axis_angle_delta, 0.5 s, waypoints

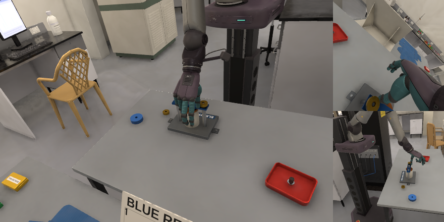R 554 94 125, 0 0 -100, 97 24 0, 79, tips 15 1 125, 24 94 125, 6 94 125, -10 40 66, -21 39 59. Base. Camera 1027 426 578, -58 -56 -60, -60 79 -15

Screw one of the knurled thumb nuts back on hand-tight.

position: -3.0 1.5 0.0; rotation: 0.19 0.75 0.63 0.1; gripper: 8.2; thumb: 0.2 -0.4 -0.1; index: 0.0 0.0 0.0; middle: 0.0 0.0 0.0; ring: 0.0 0.0 0.0; little: 0.0 0.0 0.0
base: 0.0 0.0 0.0
